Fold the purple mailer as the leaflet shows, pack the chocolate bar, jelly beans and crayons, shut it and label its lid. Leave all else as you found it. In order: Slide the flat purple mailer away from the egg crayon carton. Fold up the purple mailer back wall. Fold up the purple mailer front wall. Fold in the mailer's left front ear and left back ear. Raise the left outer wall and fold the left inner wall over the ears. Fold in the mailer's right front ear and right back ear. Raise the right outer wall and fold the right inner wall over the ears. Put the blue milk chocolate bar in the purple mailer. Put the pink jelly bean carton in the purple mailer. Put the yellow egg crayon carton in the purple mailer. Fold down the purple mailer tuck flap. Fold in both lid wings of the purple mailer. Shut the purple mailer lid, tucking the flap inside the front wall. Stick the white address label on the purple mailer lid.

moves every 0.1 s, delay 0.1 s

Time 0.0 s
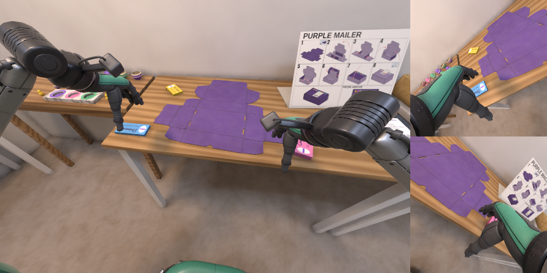C547 R547583314499600500513500599096t515488623i521606624m504606625r487607622l472604602e606574244 L444565336500600500485500401096t515512623i521394624m504394625r488393622l472396602e386562264 E508534

hold
R500496500 L500496499
R500489499e495496498 L500489499e500491498
R500481499501500500500e492489494 L500481499501500500500e501481496
R500474499e491482493 L500473499e501474495
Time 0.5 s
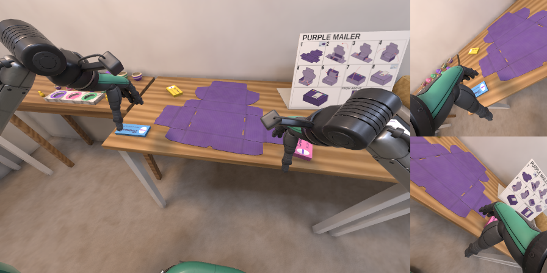C546 R547582316499600501513499599096t515488623i521606624m504606625r487607622l472604602e605575245 L444565337500600501485501401096t515512623i521394624m504394625r488393622l472396602e386562265 E508534

R500471498e491480496 L500472498e503475498
R500473500e492480497 L499473500e503476498
R500478501e493480495 L500478500e502478496
R500481501e495480493 L500481500e502478495
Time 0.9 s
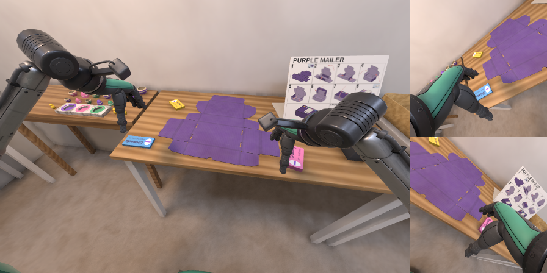C543 R548583321499600501514499599096t515488623i521606624m504606625r487607622l472604602e602579249 L445565342500600501485501401096t515512623i521394624m504394625r488393622l472396602e388564270 E508534

R500480500e495480493 L500480500e502478495
R500479499e494480494 L500479500e502478497
R500480500e494481495 L500480500e503479497
R500481500e493483495 L500482501e503480497
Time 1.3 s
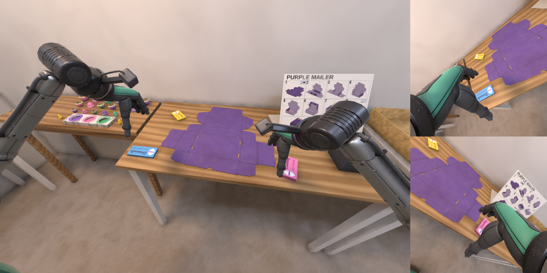C541 R549585325499600501514499599096t515488623i521606624m504606625r487607622l472604602e601582251 L445567347500600501485501401096t515512623i521394624m504394625r488393622l472396602e390567273 E508534

R500486501e493485493 L500486501e502481496
R500493501499500500500e493490493 L500493501499500500500e502487495
Re495497495
hold
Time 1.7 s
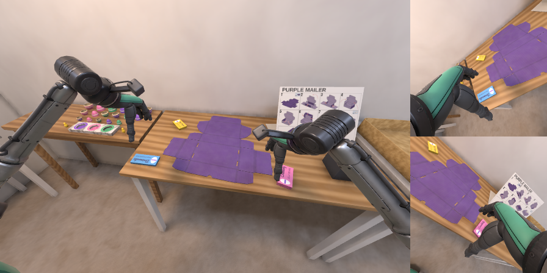C539 R549589329499600500513500599096t515488623i521606624m504606625r487607622l472604602e598585252 L446572350500600500485500401096t515512623i521394624m504394625r488393622l472396602e391568275 E508534

hold
hold
hold
B502501499
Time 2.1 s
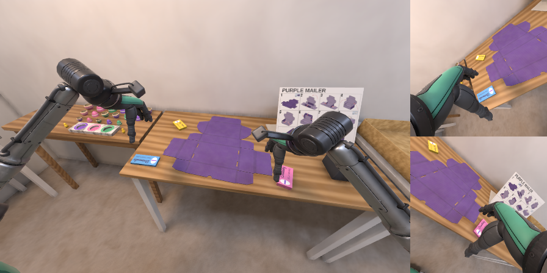C539 R549590328499600500514500599096t515488623i521606624m504606625r487607622l472604602e598585251 L446572350500600500485500401096t515512623i521394624m504394625r488393622l472396602e391568274 E508534

R500499499 B508504497
B517508494
B526512492
B532516490
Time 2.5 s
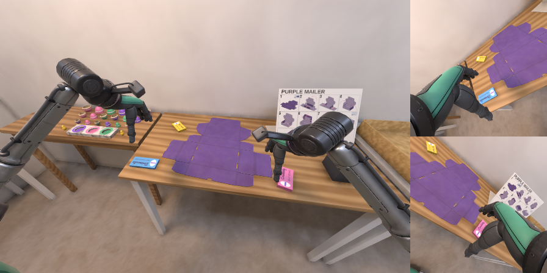C539 R549589329499600500514500599096t515488623i521606624m504606625r487607622l472604602e598585251 L446571351500600500485500401096t515512623i521394624m504394625r488393622l472396602e391568274 E508534

B536518489
B538518487
B538517487
B535516488
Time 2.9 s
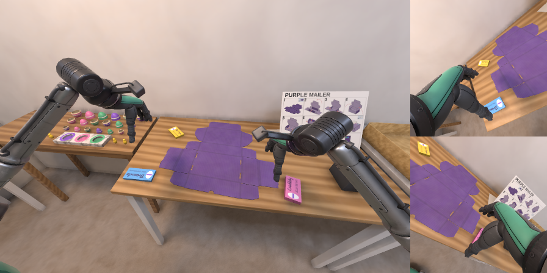C539 R550589328499600500514500599096t515488623i521606624m504606625r487607622l472604602e599585249 L446572350500600500485500401096t515512623i521394624m504394625r488393622l472396602e392568271 E508534

B530515491
B523512493
B515507495
hold
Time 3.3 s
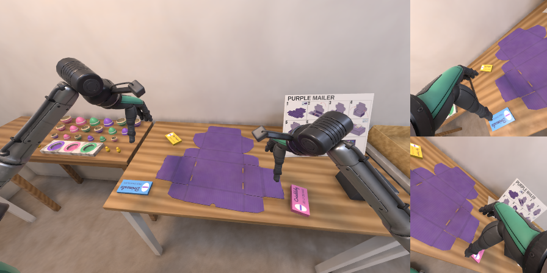C539 R550590328499600500514501599096t515488623i521606624m504606625r487607622l472604602e598585249 L446572350500600499485499401096t515512623i521394624m504394625r488393622l472396602e392568272 E508534

hold
hold
hold
hold
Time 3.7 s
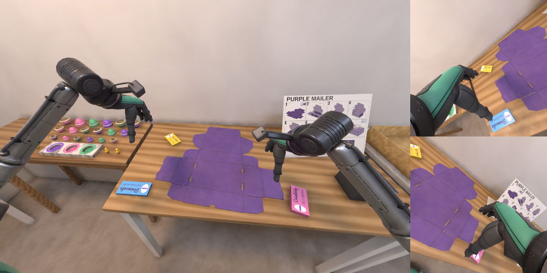C539 R549589329499600500514500599096t515488623i521606624m504606625r487607622l472604602e598585252 L446571350500600500485500401096t515512623i521394624m504394625r488393622l472396602e391568275 E508534

hold
hold
L501499499
hold
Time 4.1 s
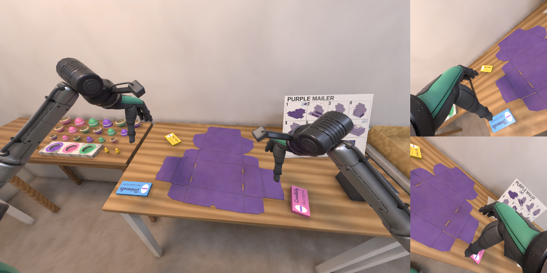C539 R549589328499600500514500599096t515488623i521606624m504606625r487607622l472604602e598585251 L446572350500600500485500401096t515512623i521394624m504394625r488393622l472396602e391568274 E508534

hold
hold
E496507
E487523
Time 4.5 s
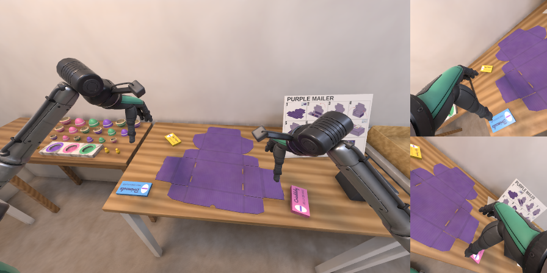C539 R549589328499600500514500599096t515488623i521606624m504606625r487607622l472604602e598585251 L446572350500600500485500401096t515512623i521394624m504394625r488393622l472396602e391568274 E508534

E479539
E478540
hold
hold
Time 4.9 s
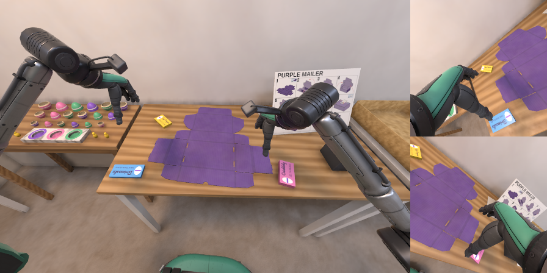C548 R541586334499600500505500600096t515488623i521606624m504606625r487607622l472604602e596582261 L436569347500600500493500400096t515512623i521394624m504394625r488393622l472396602e388565267 E504542

hold
hold
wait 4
Li498500500m500512501r500507501l500501501
Li496500500m500543488r500533498l501518507
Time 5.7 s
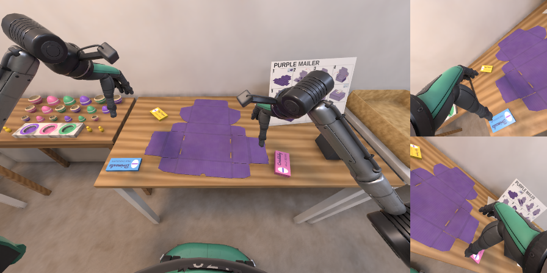C549 R540586334499600500504500600096t515488623i521606624m504606625r487607622l472604602e595581262 L435568347500600500494500400096t515512623i521394624m504394625r488393622l472396602e388564266 E503543

Li495500500m501559464r501561474l505549500
Lm502545454r502555453l507563474
Li498500500m502520465r500531451l505544454
Lr501508469l501517459
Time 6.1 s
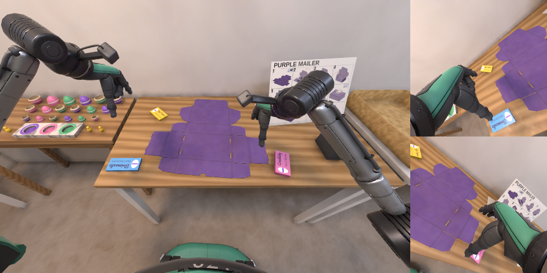C549 R540586334499600500504500600096t515488623i521606624m504606625r487607622l472604602e595581262 L435568347500600500494500400073t515512623i516395624m505452593r489452598l477445602e388564266 E503543

Lm501502493l500500479
Lm500501495r501500495l501500496
R503508507499501500500t500505501i500495501m500495500r500495500l500497502 L502510504499500500500r500500498l501500498
R510524523497502500500t500510501i500490501m500489500r500489500l500492504 L507530513498500500500
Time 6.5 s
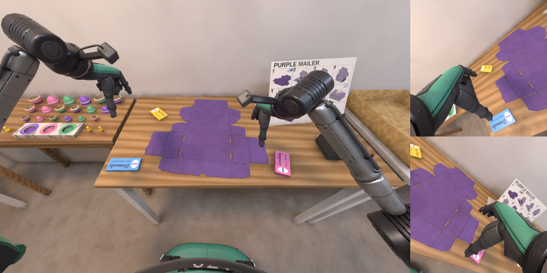C549 R540586334499600500504500600096t515488623i521606624m504606625r487607622l472604602e595581262 L435568347500600500494500400071t515512623i516395624m506457576r490460567l478461561e388564266 E503543

R516538536496503501500t500511501i500488501m500488500r500488500l500491505 L512547521497499500500
R519544542496504501500t500513500i500488500m500488500r500488500l500492504 L514553525497499500500
R519544542496504501500t500512500i500489500m500488500r500488500l501493503 L514554525497499500500
R518542540497504501500t500508500i500495500m500493500r500494500l501493502 L513553524497499500500
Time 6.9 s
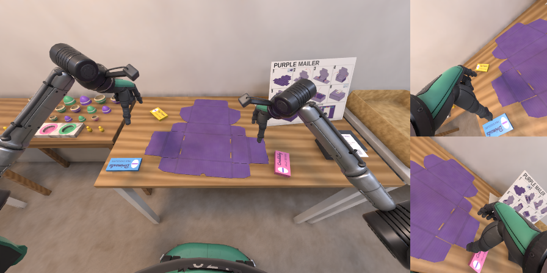C549 R545599347499600494508506599078t515500624i521592626m504594625r488594622l472595607e594582263 L439584354500600496495496400071t515512623i516394624m506457574r490460566l479461560e392570268 E503543

R516539537497504501500t500510500i500495500r500494500l500492501 L513552523497499501500
R515535533497504500500t500502500i500499500m500499500r500499500l500498501 L513550522497499501500
R511527526498503500500t500503500i500499500m500499500r500496500l500497500 L512548522498499500500
R506514514t501515498i500492499m500494499l500498500 L511546521498499500500
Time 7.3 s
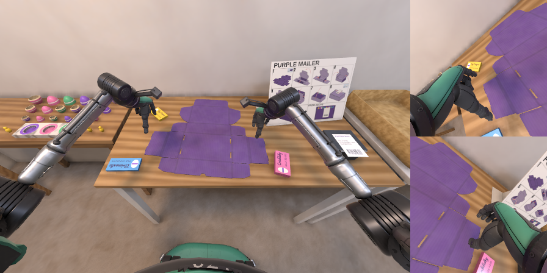C549 R553618363498599488514513598060t515511624i521585626m504586625r488585622l472588609e587582269 L445608364499599490496490401071t515512623i516394624m506457574r490460566l479461560e404577274 E503543

Rt500501500i500497500m500496500l500497500 L509536516
Rt500508500i500494500m500496500l499501499 L505518507500500500500
Rt499492500i500502500m500500501l499503499 L501504502
Rt500494500
